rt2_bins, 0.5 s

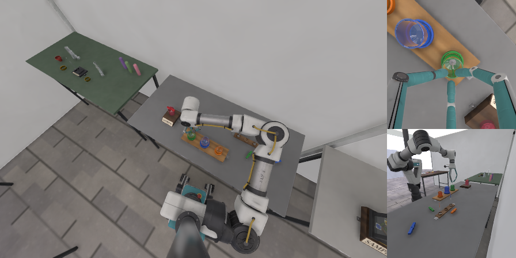R 476 151 128, 0 0 -100, 0 100 0, 16, tips 0 -14 200, 12 7 200, -13 7 200. Base. Camera 135 18 945, 40 14 -91, 33 -95 0

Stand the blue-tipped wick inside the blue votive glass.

0 155 54 156 128 128 128 232 128 128 128 128 128 128 128 128 128 128 128 128
